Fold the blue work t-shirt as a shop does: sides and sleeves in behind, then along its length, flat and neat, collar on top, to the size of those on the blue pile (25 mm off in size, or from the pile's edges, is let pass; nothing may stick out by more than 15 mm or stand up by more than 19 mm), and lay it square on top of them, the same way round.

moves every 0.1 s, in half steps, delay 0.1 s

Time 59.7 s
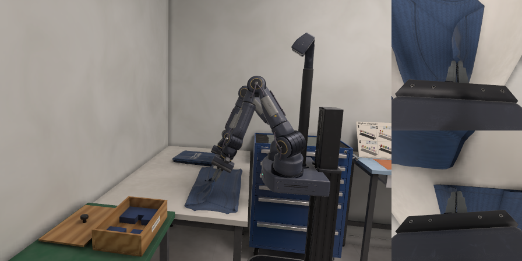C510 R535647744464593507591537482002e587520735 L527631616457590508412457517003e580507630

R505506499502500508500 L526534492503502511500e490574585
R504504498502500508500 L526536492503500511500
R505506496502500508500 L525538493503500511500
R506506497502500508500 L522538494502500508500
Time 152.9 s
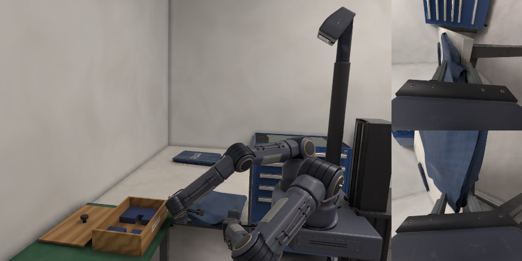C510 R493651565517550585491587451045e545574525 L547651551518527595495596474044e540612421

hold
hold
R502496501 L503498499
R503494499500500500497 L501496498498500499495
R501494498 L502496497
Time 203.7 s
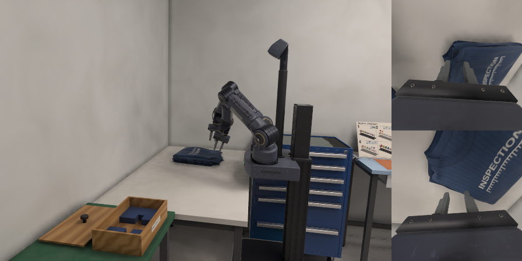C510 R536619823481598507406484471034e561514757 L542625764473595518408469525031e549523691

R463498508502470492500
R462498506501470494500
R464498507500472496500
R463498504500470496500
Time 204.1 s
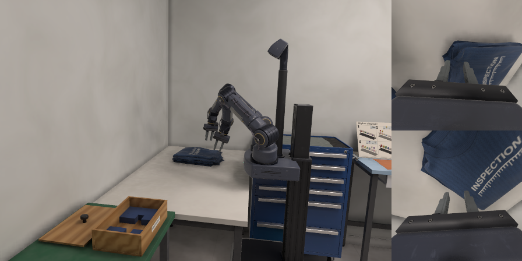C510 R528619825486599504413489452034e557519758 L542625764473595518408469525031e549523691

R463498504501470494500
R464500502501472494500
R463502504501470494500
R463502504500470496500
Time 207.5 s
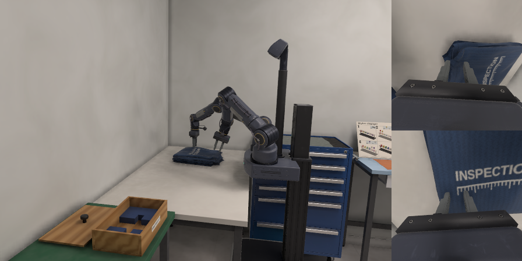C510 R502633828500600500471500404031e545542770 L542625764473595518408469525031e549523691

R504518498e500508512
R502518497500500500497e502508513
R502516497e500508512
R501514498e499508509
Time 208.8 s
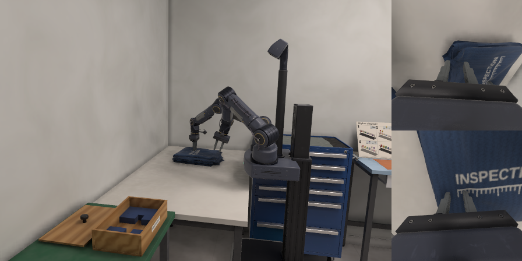C510 R502641828500600500471500404031e545544773 L542625764473595518408469525031e549523691

R502498497500500500497
hold
hold
R501500498502500501509
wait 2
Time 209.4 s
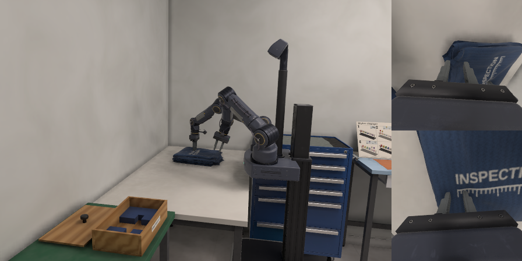C510 R502641828500600500471500404028e545544773 L542625764473595518408469525031e549523691

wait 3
R501500498
R501502498
R502506497
R502506497e501504510
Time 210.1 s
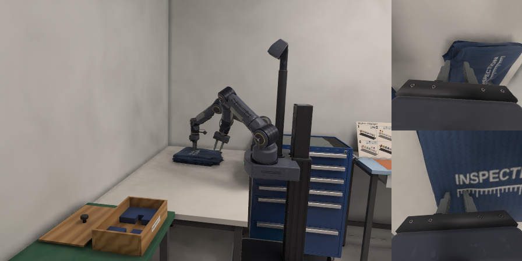C510 R502641828500600500471500404030e545544773 L542625764473595518408469525031e549523691

R501506498
R501506498
R502506497
R502506497
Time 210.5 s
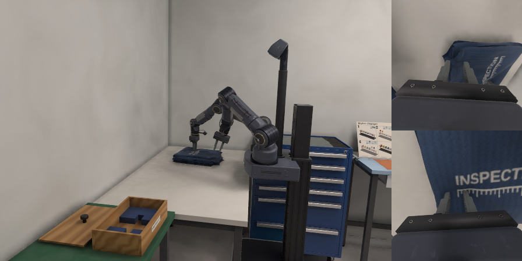C510 R502642828500600500471500404030e545545774 L542625764473595518408469525031e549523691

hold
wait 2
R503498499
R504492498
R504484498
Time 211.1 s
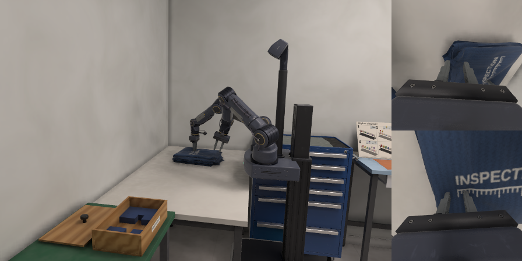C510 R502642828500600500471500404030e545545774 L542625764473595518408469525031e549523691

R504476498
R504468498e496494486
R504462498e494496478 L502498497
R502462497e494498478
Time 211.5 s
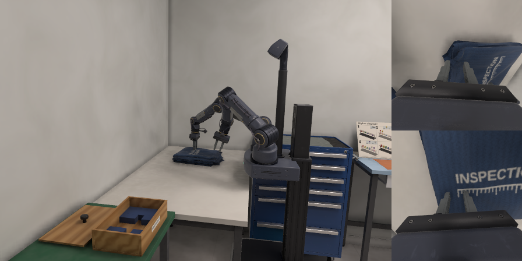C510 R502637828500600500471500404030e545543772 L542625764473595518408469525031e549523691

R504462498e498492487
R504462498
R504462498
R505466496
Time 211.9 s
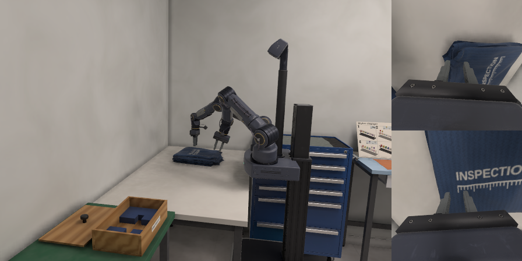C510 R503630827500600500471500404030e545540769 L542625764473595518408469525031e549522691

R504468498
R504474498
R502482497
R502490497
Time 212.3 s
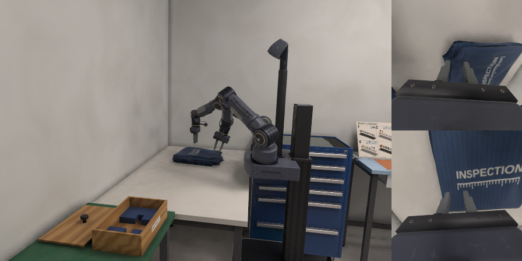C510 R503624827500600500471500404030e546537768 L542625764473595518408469525031e549522691

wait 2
R501498498
R501498498500500500503
R499498495
R495498488500500500507
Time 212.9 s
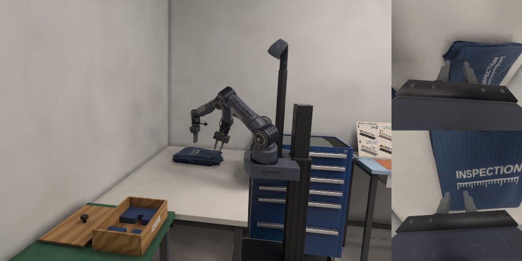C510 R503624827500600500471500404030e547537768 L542625764473595518408469525031e549522691

R493498484
R492498482500500500505
R490500481
R487500479500500500507
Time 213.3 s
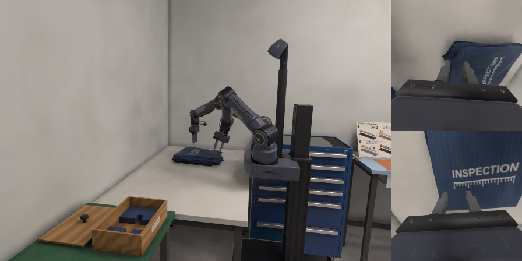C510 R501624824500600500471500404042e546537766 L542625764473595518408469525031e549522691

R485500475
R486500473500500500509
R484502472
R484506472500500500508e498504496
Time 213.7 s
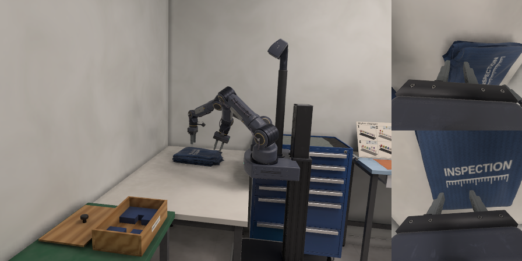C510 R498624820500600500471500404058e545537763 L542625764473595518408469525031e549522691

R482506471e499502497
R483506474500500500509e502500501
R484508477e499504502
R488508481e499504502
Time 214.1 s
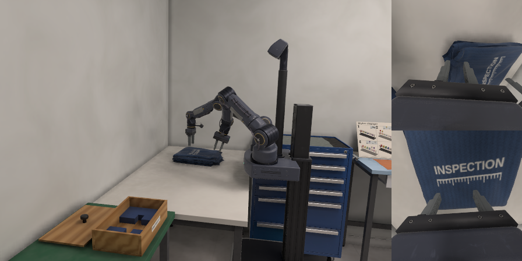C510 R494626815501600500471500404075e545538762 L542625764473595518408469525031e549522691

R494504487e502500508
R500500493e509492517
R501498498501500503509e510490519
R499500495e503498511
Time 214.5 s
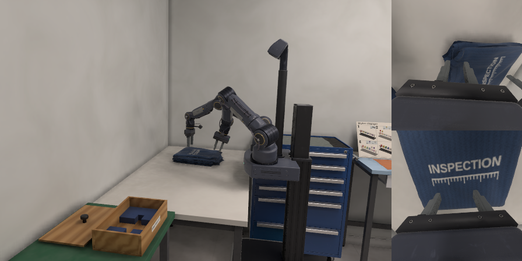C510 R493627813501600500471500404082e546537764 L542625764473595518408469525031e549523691

R494506487500500500508e494510499
R488510484e489518491
R487512486
R493508492
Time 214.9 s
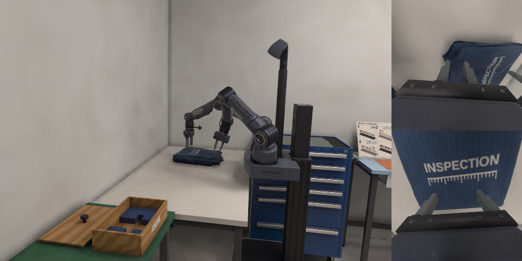C510 R491629811500600500471500404092e545537764 L542625764473595518408469525031e549522691

Re504500514
Re509492524
R499500497
R495510493
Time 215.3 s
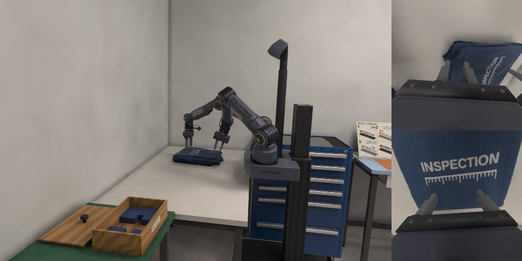C510 R490630810500600500471500404092e546537766 L542625764473595518408469525031e549523691

R493516492
Re498508511
Re505498519
R501498498500500500503
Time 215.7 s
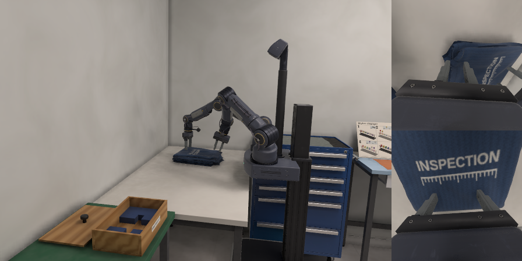C510 R489633809500600500471500404092e545539767 L542625764473595518408469525031e549522691

R499512495
R495522493
hold
R499504497e503504511
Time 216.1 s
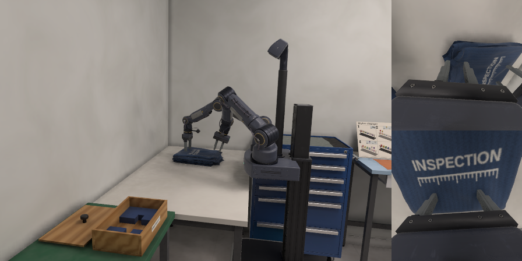C510 R488635809501600500471500404093e545540769 L542625764473595518408469525031e549522691

Re508498518
R501506498
R502516497
R502522497
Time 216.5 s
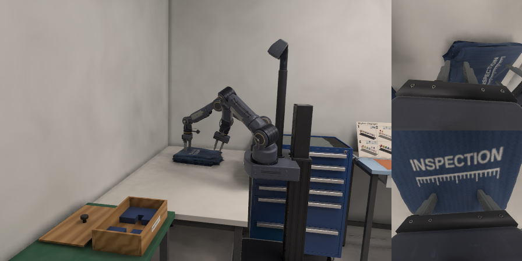C510 R488637809500600500471500404095e546540771 L542625764473595518408469525031e549523691

R502520497
R501514498
R501512498
R501510498e500508507
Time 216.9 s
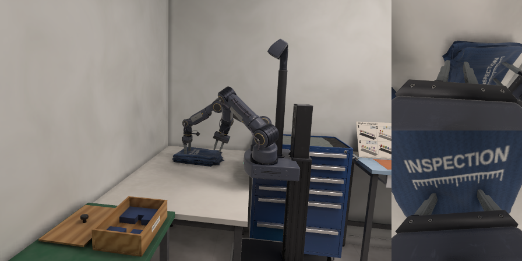C510 R488641809500600500471500404095e545543771 L542625764473595518408469525031e549522691

R502510497e501506510
hold
R501504498
hold
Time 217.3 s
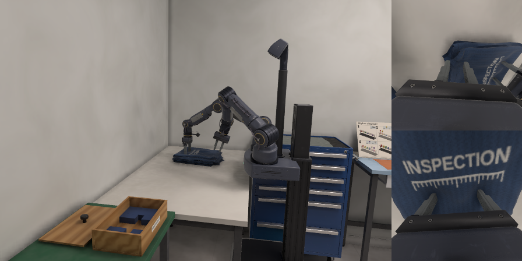C510 R488642809500600500471500404095e545543772 L542625764473595518408469525031e549522691

hold
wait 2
L500500493
R500504500 L497500485
R497504501e493514489 L495500476
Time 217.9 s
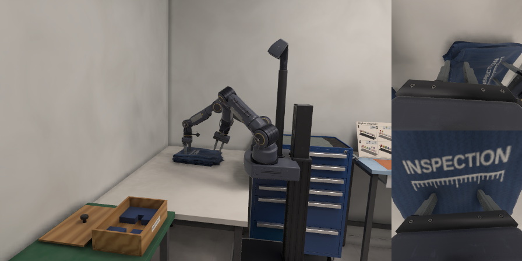C510 R488642809500600499471499404095e545544773 L542625763473595518408469525031e549522691

R496502500e492514486 L494502474
R496502500502500501500e492512486 L494504474
R496502500e492512493 L494502474
R496502500e493512492 L495500476
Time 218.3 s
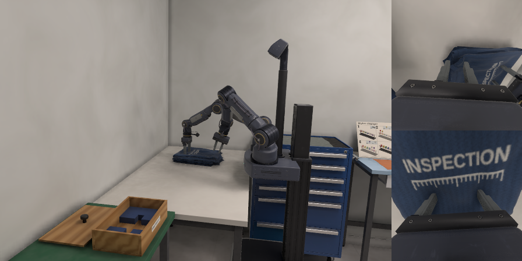C510 R487643809500600500471500404095e544545771 L541626758473595518408469525031e549521688

R496502500e492514493 L495500481
hold
L500500496
hold
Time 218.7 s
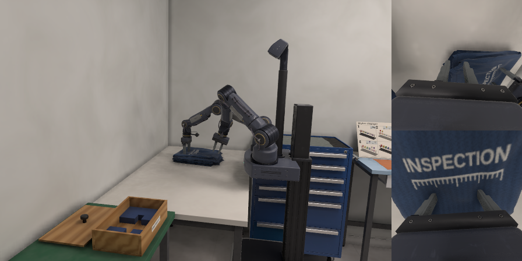C510 R486643809500600500471500404095e543547770 L540626755473595518408469525031e548520686

hold
hold
hold
L501500498
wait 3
R499490497 L501498498
R499478497e499494490
R501466498e498490483 L500496496
R503458499e499488481 L501494494
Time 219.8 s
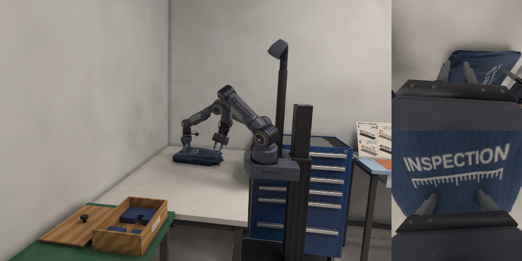C510 R486641809500600500471500404095e543546769 L540626755473595518408469525031e548520686

R503454499e500488479
R505456499500500500495e500490479 L502496497500498500500
R513462501500496500500e500488479 L501498498499490497500
R525468505500492500489e504482481 L501498498499480495500
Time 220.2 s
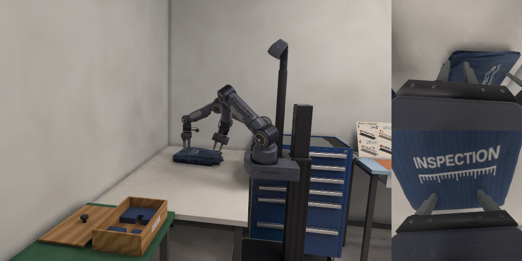C510 R486633809500600500471500404095e543543764 L540626755473595518408469525031e548520685

R547472511500488500500e506474478 L501500503500474493500
R566474518500488500489e511468477 L501500505500472493500
R580476521500488500500e518460485 L499500509498472492500
R585480521500488500494e525454496 L499500509498472492500
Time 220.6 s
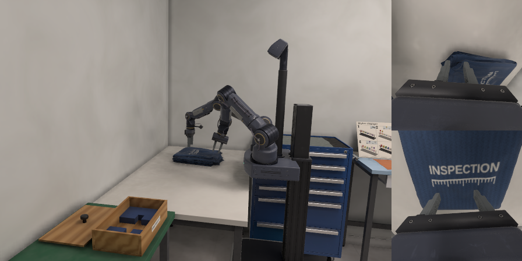C510 R495627812500600500478500403077e545537760 L539626756475596513404474509031e548521687

R588484519501488498500e529452503 L498500511501472491500
R580490514501488498495 L501502510500472493500
R568494510501490498500 L498502511500472493500
R560498505500492500495 L498500511501472491500
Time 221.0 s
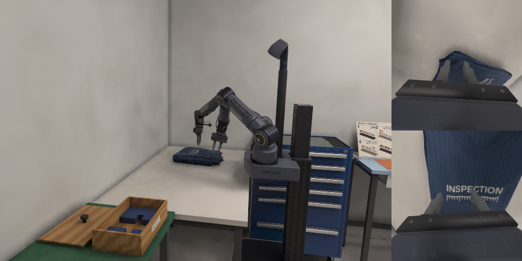C510 R512624816500600500486500401066e551527759 L539626758479598507403480490031e548523690

R555498502500492500500 L498500508501472491500
R553498501500492500496 L498500508501470491500
R552498502501492498500 L498500511502470492500
R550500501501492498495 L498500511501472494503
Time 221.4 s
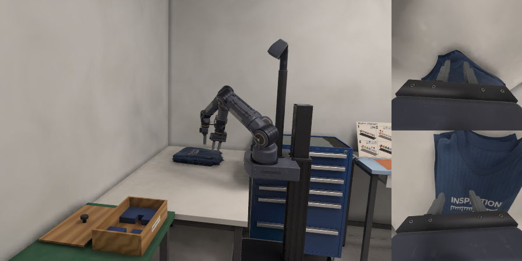C510 R523624817499600500492500400057e555521760 L538626761484599503406486470031e548526693

R548500500500492500500 L498500511500472493500
R547500499500492500495 L498500511501472491500
R547500499500492500500 L498500511502472492500
R543502497500492500496 L498498511502472492500
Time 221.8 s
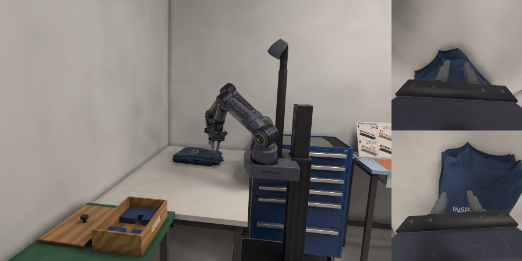C510 R533624818500600500498500400047e559517762 L538627763489599501413491451034e547529695

R540504495500492500500 L498500511500472493500
R537504496500492500497 L497500510500474493500
R531504495500494500500 L498500508501476494500
R528504495500494500497 L498498508501478494500
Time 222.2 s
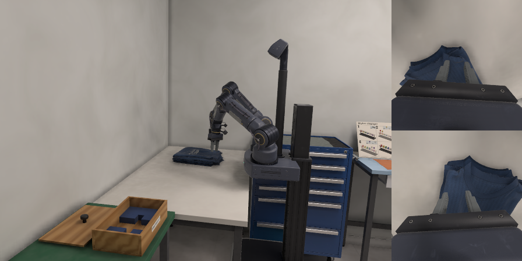C510 R541625818500600500504500400040e562514763 L537627766495600499424496435034e547531697

R522504494 L500498507500482496500
R519504495501496498500 L500498507500486496500
R515502495500496500500 L500498504502488497500
R512502495500496500500 L498498503501490498500
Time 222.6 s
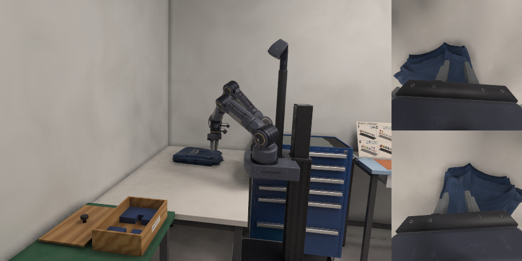C510 R546626817500600500507500400037e564513764 L537627768499600499434499425034e547533699

hold
L503500499
hold
hold
R505502496500498500500 L504502498501502498500
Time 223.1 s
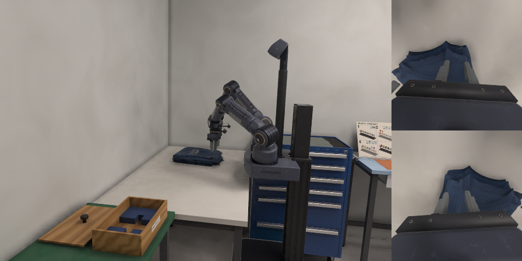C510 R547627817500600500509500400037e565512764 L536627769500600499437499422034e547534699

R509506496500494500500 L504506498501506498500
R513512494500490500500 L503514499500510500500
R514516492500488500500e494506503 L503518499502512501500
R516522493500486500500 L504522500502514501500
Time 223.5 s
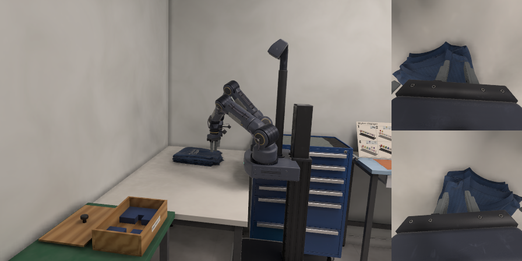C510 R548629817500600500512500401037e565513765 L537629769500600500434500425034e546535699

R516526493500484500500 L505524499500516500500
R513528494500486500500 L504528500500516500500
R507528495502488501500 L503530499500512500500
R505530496 L502532497
